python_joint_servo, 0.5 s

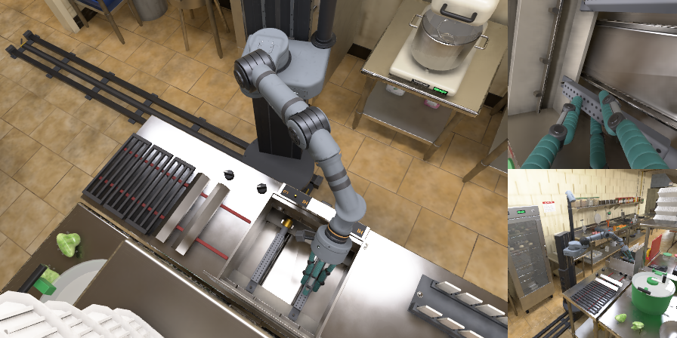R joints 1 -46 73 55 -70 53 -63, 751 283 985, 63 -20 -75, -62 -72 -33, 31. Torso joints 893. Base. Camera 904 242 2072, -41 -18 -89, -26 96 -8
arm.servo_j([0.024, -0.809, 1.268, 0.968, -1.221, 0.925, -1.099])
arm.gripper.move(0.031)
torso.move(0.893)
base.move(0.000, 0.000, 0.000)

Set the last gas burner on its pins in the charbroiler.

arm.servo_j([0.027, -0.813, 1.267, 0.970, -1.222, 0.924, -1.096])
arm.gripper.move(0.046)
